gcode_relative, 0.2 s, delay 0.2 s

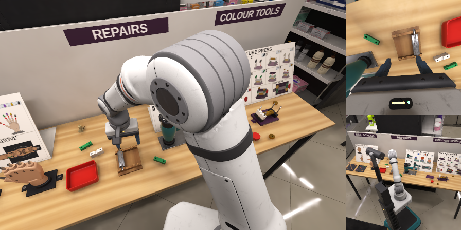R 309 437 101, 0 -1 -100, -46 89 -1, 70. Base. Camera 0 170 669, 65 17 -74, 25 -97 0

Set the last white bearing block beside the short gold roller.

G91 G1 X-11.1 Y49.3 Z-4.9 A0.0 B0.0 C6.2 S69.7
